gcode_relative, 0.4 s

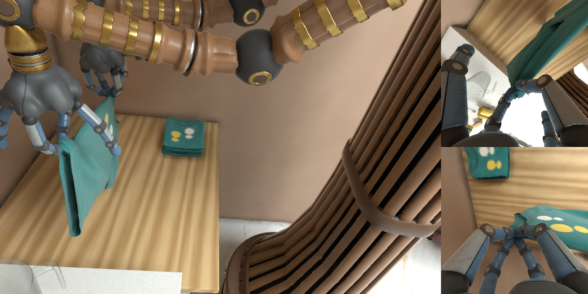R 802 -98 340, 2 -18 -98, 61 78 -13, 4, tips 0 -13 176, 13 -2 175, -2 11 175, -14 2 176. L 757 259 407, 0 0 -100, 13 -99 0, 3, tips 0 15 175, 116 0 177, 0 -7 172, -116 0 177. Camera 415 692 827, 1 -77 -63, -99 -10 12

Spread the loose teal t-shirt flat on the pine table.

T1 G91 G1 X-12.0 Y-1.9 Z-23.0 A0.0 B0.0 C0.0 S0.0
T2 G91 G1 X-12.6 Y-1.3 Z-23.0 A0.0 B0.0 C0.0 S0.0
